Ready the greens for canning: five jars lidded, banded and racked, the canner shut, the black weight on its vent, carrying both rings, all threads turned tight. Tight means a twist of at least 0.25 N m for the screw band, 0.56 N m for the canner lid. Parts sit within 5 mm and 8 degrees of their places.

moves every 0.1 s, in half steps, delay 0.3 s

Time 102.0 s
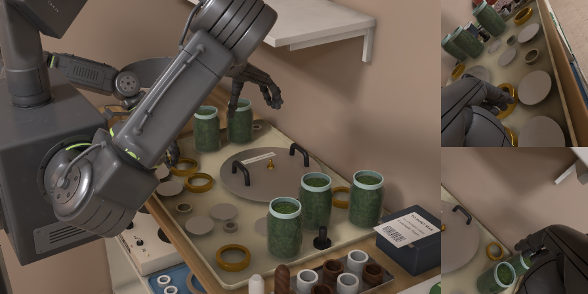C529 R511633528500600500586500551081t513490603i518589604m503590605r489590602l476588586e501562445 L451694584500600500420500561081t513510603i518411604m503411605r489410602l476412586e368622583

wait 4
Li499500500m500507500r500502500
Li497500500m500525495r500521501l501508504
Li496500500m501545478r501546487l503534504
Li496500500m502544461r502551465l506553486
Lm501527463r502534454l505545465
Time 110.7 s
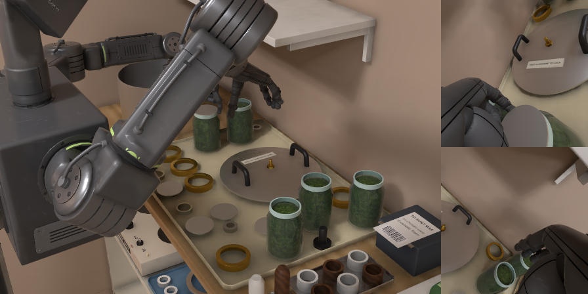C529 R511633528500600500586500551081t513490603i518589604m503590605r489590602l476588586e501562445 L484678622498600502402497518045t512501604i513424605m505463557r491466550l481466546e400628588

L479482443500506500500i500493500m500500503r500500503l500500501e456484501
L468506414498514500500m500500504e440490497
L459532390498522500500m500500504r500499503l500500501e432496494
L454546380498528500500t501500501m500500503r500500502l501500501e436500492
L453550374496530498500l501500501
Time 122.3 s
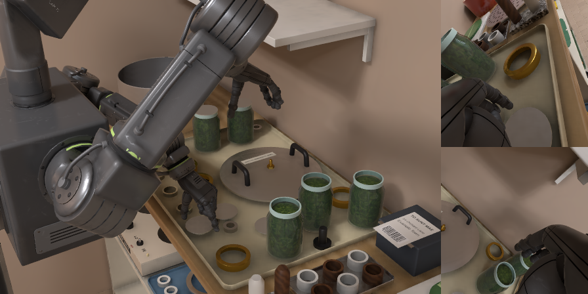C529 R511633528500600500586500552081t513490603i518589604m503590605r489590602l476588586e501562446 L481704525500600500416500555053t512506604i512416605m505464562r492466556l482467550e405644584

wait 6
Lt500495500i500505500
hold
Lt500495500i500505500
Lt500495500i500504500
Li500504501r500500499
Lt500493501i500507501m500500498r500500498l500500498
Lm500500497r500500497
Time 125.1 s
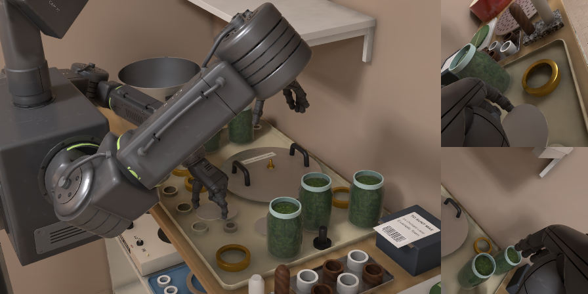C529 R526628509500600500579500562081t513490603i518589604m503590605r489590602l476588586e511567420 L491689521500600500416500555042t513498605i513424605m505463555r492466550l482466546e416640583

R560478417500484500500 L600412453
R539486444 L607430450
L609446448
R505496491 L603464450
L588476456
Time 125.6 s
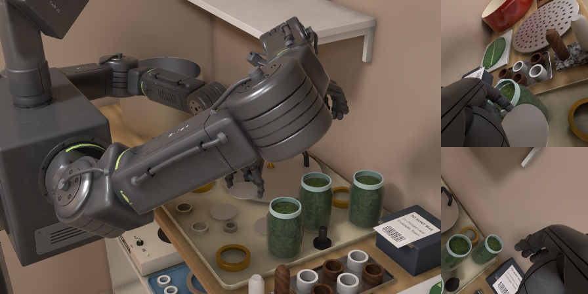C529 R540624491500600501570500571081t513490603i518589604m503590605r489590602l476588586e513575399 L511671512499600500416499555042t513498605i513424605m505463555r492466550l482466546e438633576

L558486471
hold
L509498495
L500498500
hold
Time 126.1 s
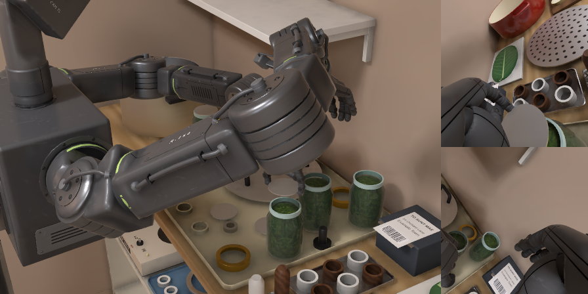C529 R541623489500600500570500572081t513490603i518589604m503590605r489590602l476588586e513576398 L528666504499600500416499555042t513498605i513424605m505463555r492466550l482466546e452630566

hold
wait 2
R494498499 L496500504
hold
hold
R496498502
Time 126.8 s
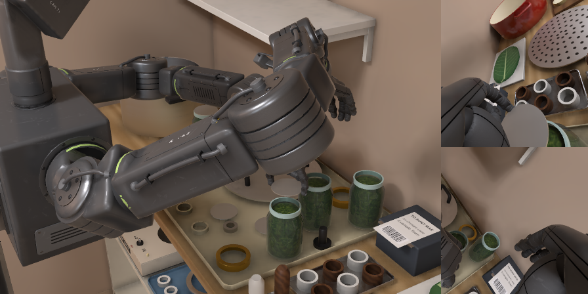C529 R541623490500600500570500572081t513490603i518589604m503590605r489590602l476588586e513576398 L528666504500600500416500555042t513498605i513424605m505463555r492466550l482466546e452630565

hold
hold
L496514502
L494532501
L494546501e494522499
L496550502e494520499
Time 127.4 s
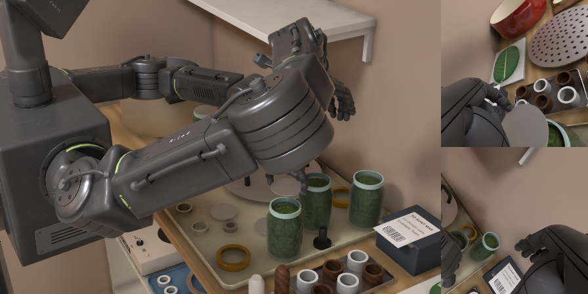C529 R540623490500600500570500572081t513490603i518589604m503590605r489590602l476588586e513576398 L528667505500600500416500555042t513498605i513424605m505463555r492466550l482466546e452630566

L498546502
L498538502
L498524500
hold
hold
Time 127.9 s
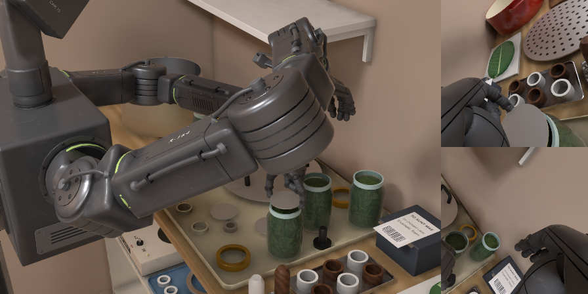C529 R540623490500600500570500572081t513490603i518589604m503590605r489590602l476588586e513576398 L528676505499600500416500555042t513498605i513424605m505463555r492466550l482466546e451634565

L496500500
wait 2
L498500500500504498500t499497500i500503500
L498498500500506498500t500501500i500501500
L498498502500508500500i500499500
L496496502500504500500t500502500i500498500
L493480505500498500500t500502500i500497500
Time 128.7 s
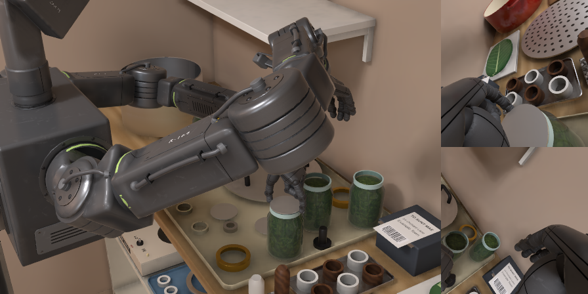C529 R540623490500600500570500572081t513490603i518589604m503590605r489590602l476588586e513576398 L528678505500600500417500556043t513499605i513424605m505463555r492466550l482466546e451635565

L487462511500490500500t500503500i500497500
L470454533500482500500t500505500i500493500m500500503r500500502l500500501
L449458556500478500500m500501504r500501503l500501502
L430478580500474500500i500497500m500500505r500501504
L419500591500472500500m500500504l501501502
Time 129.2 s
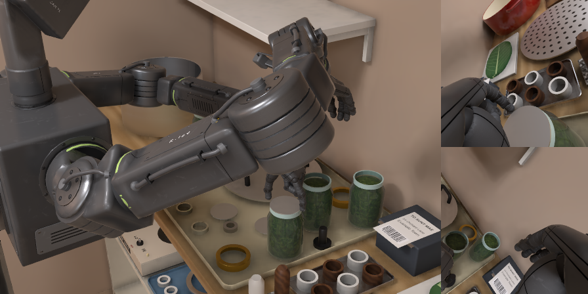C529 R541623490500600500570500572081t513490603i518589604m503590605r489590602l476588586e513576398 L527674506500600500417500555049t513502604i512420605m505463556r492466550l482466546e449633567

L417526591500470500500m500500503l501501502e400508559
L417550587500470500500r500500501l500500501e397516550
L422570579500472502500l500500501
L427582572500474502500r500500501
L432588566500476502500l500500501
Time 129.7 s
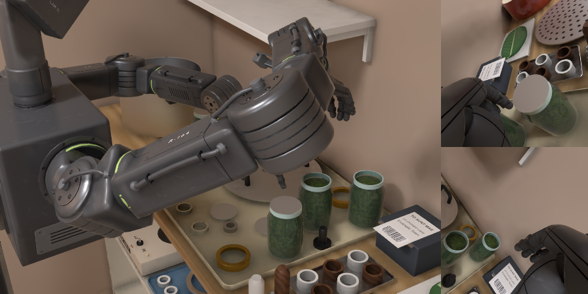C529 R540623490500600500570500572081t513490603i518589604m503590605r489590602l476588586e513576398 L514673522501600500408501538054t513506604i512415605m505463562r492467554l483468549e431633579

L436588563500478500500
L443582556500480500500
L450572546502484500500
L466548530
hold
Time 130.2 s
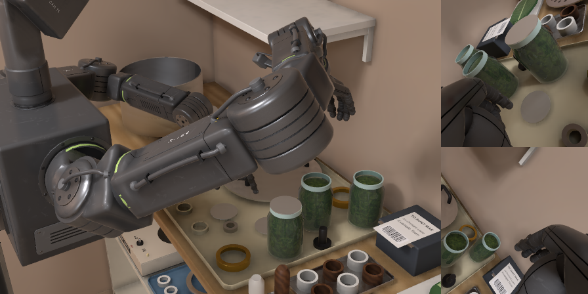C529 R540623490500600500570500572081t513490603i518589604m503590605r489590602l476588586e513576398 L500690537500600499402500522054t513506605i512415605m505463562r492467555l482467550e413640584

hold
hold
R498498498
hold
hold
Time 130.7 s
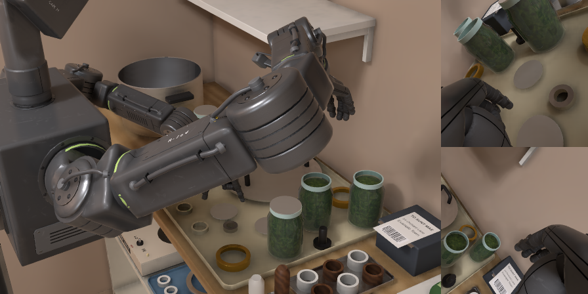C529 R540623490500600500570500572081t513490603i518589604m503590605r489590602l476588586e513576398 L495697542500600500401500516054t513506605i512415605m505463562r492467555l482467550e408642584

hold
L500498498
hold
hold
L498498498
L498498498
hold
hold
hold
Lt500501500i500499500
Lt500503499i500497499
Lt500504499i500496499
Lt500504499
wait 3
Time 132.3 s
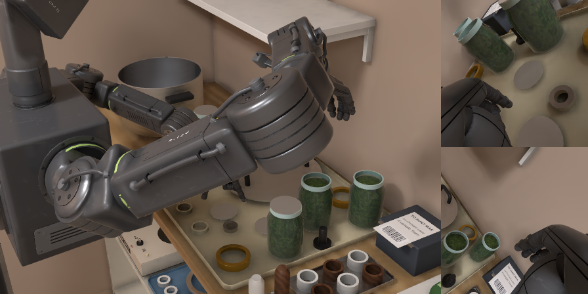C529 R540623490500600500570500572081t513490603i518589604m503590605r489590602l476588586e513576398 L495697542500600500401500516059t513510604i512412604m505463562r492467555l482467550e408642584

hold
Lt500496501i500504501
hold
Lt500496501i500505501
Lt500494499i500506498
Lt500493501i500506501
Lt500481502i501518502m500500498r500499498l500499499
Lt500499498i500500498m500500501r499500500l500500501
Lt500492500i500508499m500500499r500500499l501500500
L498506498t500508498i500491497m500500501r500500501l500500501
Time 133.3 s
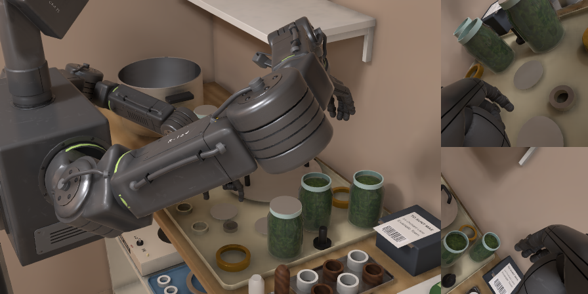C529 R540623490500600500570500572081t513490603i518589604m503590605r489590602l476588586e513576398 L495697542500600500401500516043t513499605i512423606m505463562r492466555l482467550e408642584

L498520498t499505498
L498534498498498500500
L498544500
L498544500
L498540500500500500500
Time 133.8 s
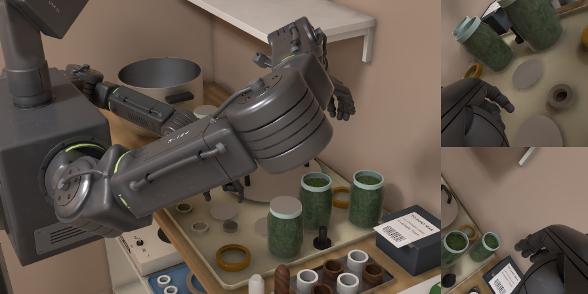C529 R540623490500600500570500572081t513490603i518589604m503590605r489590602l476588586e513576398 L495700541500600500401500516045t512500603i513421603m505463562r492466555l482467550e409643584

L498528498
hold
Lt498500500
hold
hold
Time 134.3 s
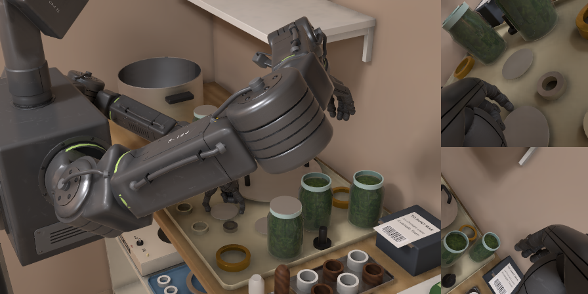C529 R540623490500600500570500572081t513490603i518589604m503590605r489590602l476588586e513576398 L495706541500600500401500515047t512501602i513420603m505463562r492466555l482467550e409646583

Lt501498498i500503497
Lt501494493i500508490
L496506500t502488490i500511491
Lt501493499i500503501m500500499r500500499l501500499
Lt501497504i501503506m500500497r500500497l501500498
Lt500499505i501503506
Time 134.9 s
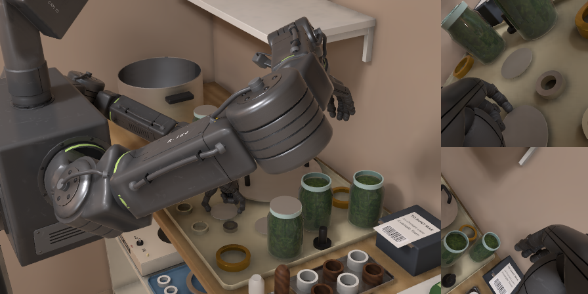C529 R540623490500600500570500572081t513490603i518589604m503590605r489590602l476588586e513576398 L495707541500600500401500515038t512496597i512427595m505463562r492466555l482467550e409646582

Lt500496497i501506497m500500497l500500498
Lm500500497r500500498l500500498
hold
hold
L498502498m500500497r500500498l500500498
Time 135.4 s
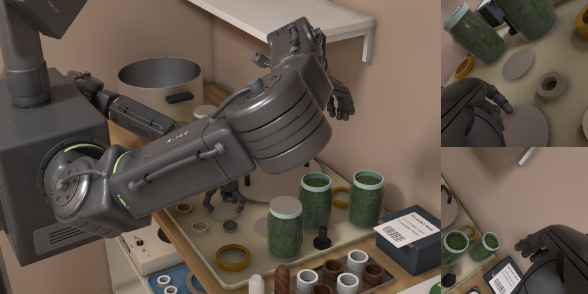C529 R540623490500600500570500572081t513490603i518589604m503590605r489590602l476588586e513576398 L495707541500600499401500515036t513493597i512426597m505463558r492466552l482467548e409646582

L498492500
L496476504500498500500e499482508
L486454512500494500500
L475434527500486500500m500499499r500499499l500499499
L461420544500478500500
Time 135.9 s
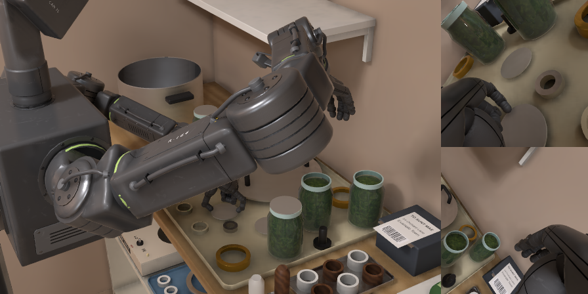C529 R540623490500600500570500572081t513490603i518589604m503590605r489590602l476588586e513576398 L495706542500600499401500515036t513494595i512427596m505463555r492466550l482467545e408646583

L449410558500470500500
L442404566500466500500r499499499l500499499
L440400567500464502500
L440398567500464502500
L442396564500466502500
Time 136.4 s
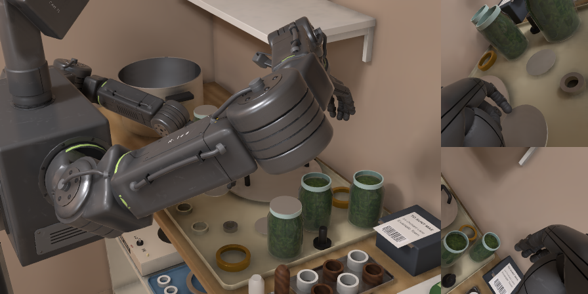C529 R540623490500600500570500572081t513490603i518589604m503590605r489590602l476588586e513576398 L488691550501600499400501500036t513494595i512428596m505462554r492465549l482466544e398637587

L447402560500468500500
L451410553500474500500
L463432540500480502500
hold
L491482509
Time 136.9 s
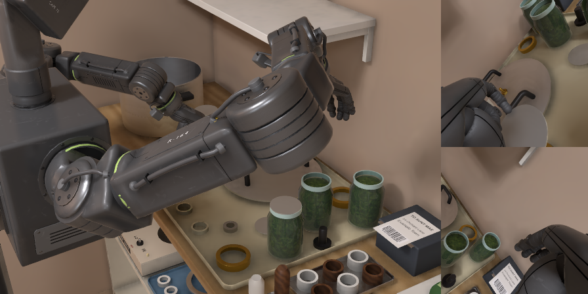C529 R540623490500600500570500572081t513490603i518589604m503590605r489590602l476588586e513576398 L477671563501600499403500477036t513494595i512428596m505462554r491465548l482465544e383625587

L496494502
L498498500502500500500
hold
Lt500503497i500497497m500501509r500502507l501502506
Lt500500496i500500496
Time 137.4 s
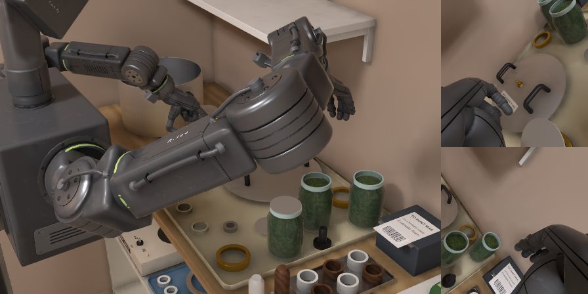C529 R540623490500600500570500572081t513490603i518589604m503590605r489590602l476588586e513576398 L474666567500600499404499472030t513490595i513432596m505462554r491465548l482465544e380623587

Lt500500496
Lt499500500i500500499m500500502l500500502
Lt500502500i500498499
L497514492t500499500i500502499
L496532485500502500500t501493499i501508498m500500498r500499499l500500499
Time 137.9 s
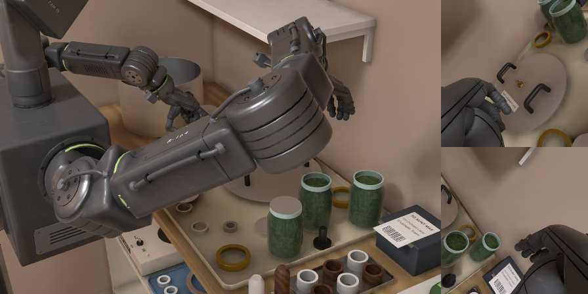C529 R540623490500600500570500572081t513490603i518589604m503590605r489590602l476588586e513576398 L474666567500600500404500473030t513490591i513432592m505463562r491467555l482467550e381623587

L496532485t500499499i500501500m500500501r501500500l500500501
Lt500497499i500503500m501500500l501500500
Lt500502500i500496501m500500501r500500501l500500501
Li500498500
Lt500502500
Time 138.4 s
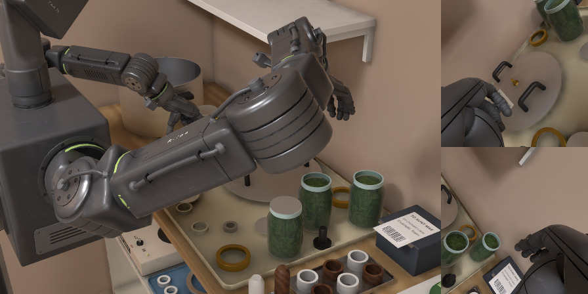C529 R540623490500600500570500572081t513490603i518589604m503590605r489590602l476588586e513576398 L474670565499600500404499473026t513488591i513435591m505464562r492466555l482467550e381624587

Li499498501
Lt501503505i499495507
Lt502510511i499487512
Lt501517512i500485511
Lt499518507i501485505
Lt500513502
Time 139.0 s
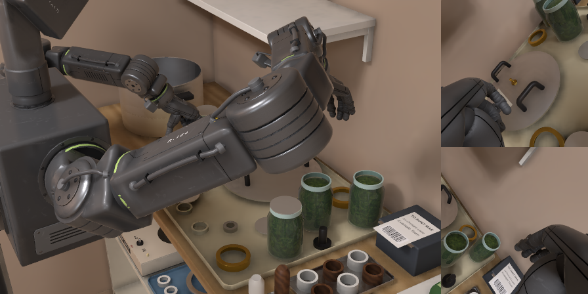C529 R540623490500600500570500572081t513490603i518589604m503590605r489590602l476588586e513576398 L474671565500600500404499473035t514492596i512426599m505464562r491466556l482467550e381624587

Lt499506500
Lt499502500i500499500
hold
hold
L495526487500502500500t500497501i500504502
L495556477500506500500t500496501i500507502
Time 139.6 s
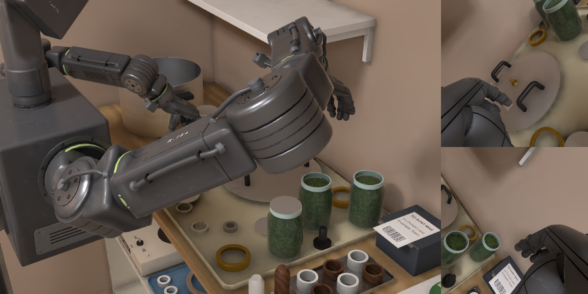C529 R540623490500600500570500572081t513490603i518589604m503590605r489590602l476588586e513576398 L474671565500600500404499473061t513511603i513411604m505464562r491466556l482467550e381624587

L492586467500508500500t500489503i500514504m500500499r500500498l501500498
L490602463500510500500t500498500i500501500m500500501r501500500l501500500
L490600463500510498500m500500501r500500501
L490588467500510498500m500500501r500500501
L493558475t499502500
L496530485
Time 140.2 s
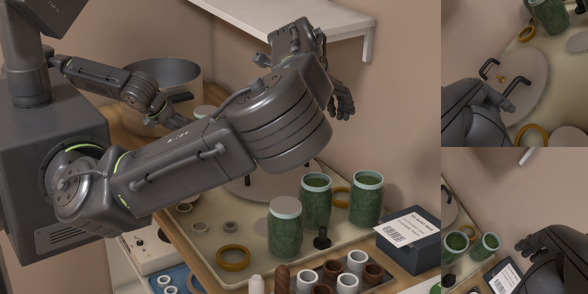C529 R540623490500600500570500572081t513490603i518589604m503590605r489590602l476588586e513576398 L473684560499600500403499478049t513504605i513420606m505464562r492466555l482467550e382630586

L497510494
hold
hold
L498504498508500497500
L496512498517500496500
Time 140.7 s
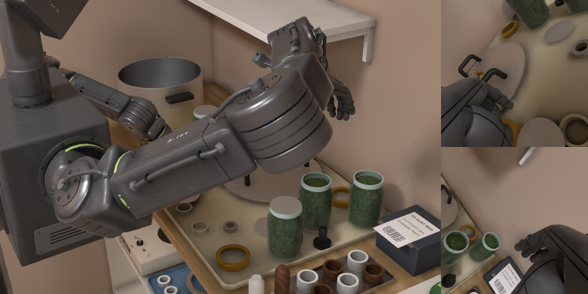C529 R540623490500600500570500572081t513490603i518589604m503590605r489590602l476588586e513576398 L472694557500600500402500481054t512506604i513416605m505464563r492466556l482467550e383633586

L496532496517500496500
L496546496512500497500
L498550498
L498544498
L498530498
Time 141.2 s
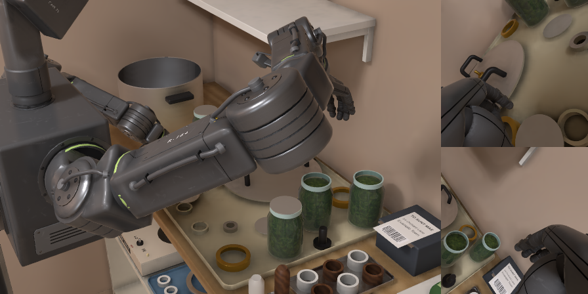C529 R540623490500600500570500572081t513490603i518589604m503590605r489590602l476588586e513576398 L472698557502600507402503481054t512506604i513416605m505464563r492466556l482467550e383636585

hold
hold
hold
hold
Lt500495500i500506500
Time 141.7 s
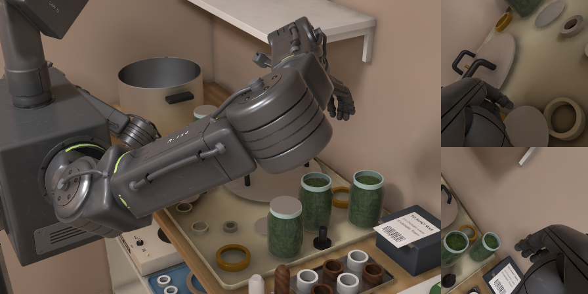C529 R540623490500600500570500572081t513490603i518589604m503590605r489590602l476588586e513576398 L472704557502600508402504481054t512506604i513416605m505464563r492466556l482467550e384639585

hold
Li500505500
Lt500496500i500504500
Lt500496500
Li500505500m500500499r500500499l500500499
Lt500494501i500507501m500500497r500500497l500500498
hold
Lt500493500i500507500m500500497l500500498
Lm500500497r500500498l500500498
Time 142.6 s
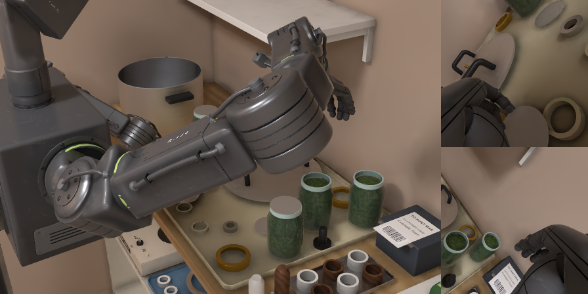C529 R540623490500600500570500572081t513490603i518589604m503590605r489590602l476588586e513576398 L472704557502600508402504481043t512500605i513425605m505463562r492466555l482467550e384639585

Lr500500498
Lm500500497r500500498l500500498
hold
Lt500495501i500504501r500499499l500499499
L498496500t500497501i500503501m500500501
L500482500i500502500r500499501l500500501
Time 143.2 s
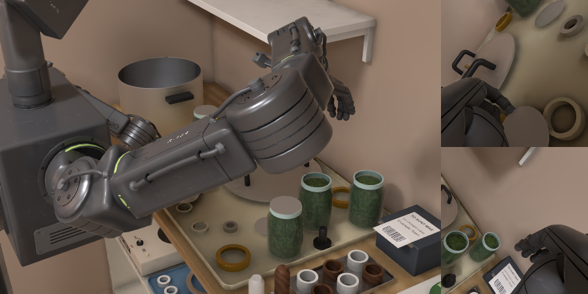C529 R540623490500600500570500572081t513490603i518589604m503590605r489590602l476588586e513576398 L472704557502600508402504481043t512499604i513425605m505463556r492466551l482467546e384639585

L500466502t500494500i500506500
L501442508498498500500i501506500r499500500l501500500
L502422516496496502500t501493500m500500499r500500499l500499499
L505402525494492501500t500501500i500497500m500500505r500501504l500501503
L506388533492490503500l500501504e489448509
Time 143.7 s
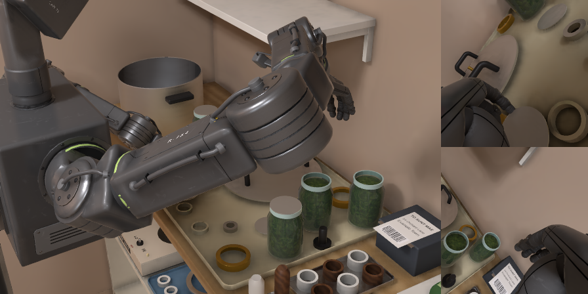C529 R540623490500600500570500572081t513490603i518589604m503590605r489590602l476588586e513576398 L472700557502600508402504481038t512497605i513428606m505463557r492465551l482467547e384637585

L507398529t500503500e489452509
L504432519496496502500
Li500499500
hold
hold
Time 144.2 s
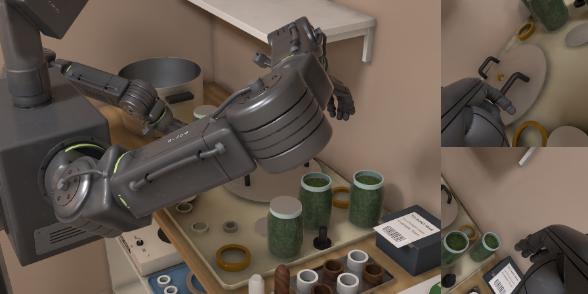C529 R540623490500600500570500572081t513490603i518589604m503590605r489590602l476588586e513576398 L473681563501600504403502476040t513497605i513425606m505463562r492466555l482467550e381628587

hold
L493522489500502496500t500505500i500495500
L490546481503504494500t500509500i500491500
L485574472503506490500
L483588470503508488500
L483592472501508490500
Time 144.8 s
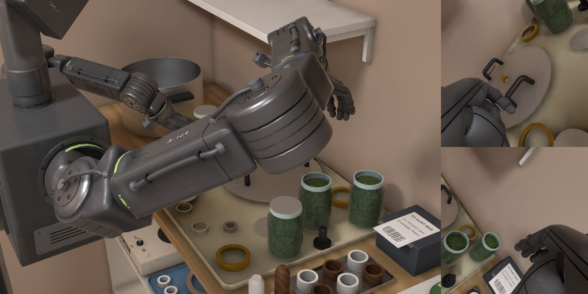C529 R540623490500600500570500572081t513490603i518589604m503590605r489590602l476588586e513576398 L473681562501600504403502476045t513500605i513422606m505463562r492466555l482467550e381628586

L486588478501506492500
L491574487
L495558493
L496536496
L498518498
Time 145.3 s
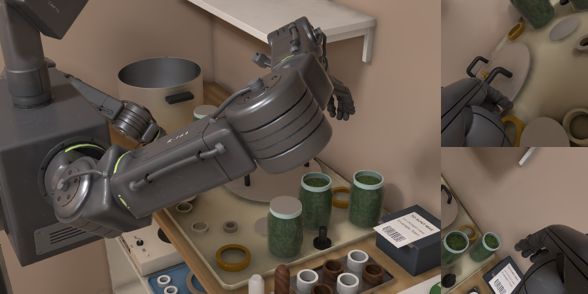C529 R540623490500600500570500572081t513490603i518589604m503590605r489590602l476588586e513576398 L471698558508600505402509481054t513506605i513416605m505463562r492466555l482467550e380635585

hold
hold
hold
Lt500498500i500502500
Lt500492500i500507500
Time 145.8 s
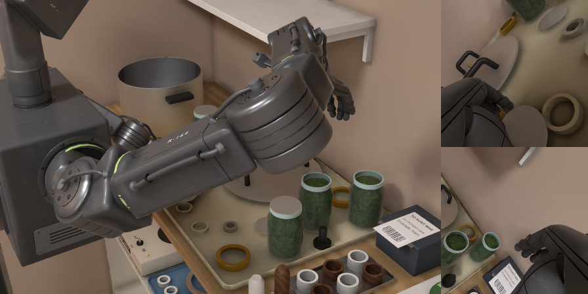C529 R540623490500600500570500572081t513490603i518589604m503590605r489590602l476588586e513576398 L470705557508600505402509481054t513506605i513416605m505463562r492466555l482467550e381637584

Lt500494501i500506501
Lt500496501i500503501m500500499r500500499l500500499
Lt500500499i500497499m501500500r500499500l501500500
Lt500499499i500500499
Li500500499m500500501r500500501
Lt500497500i500502500
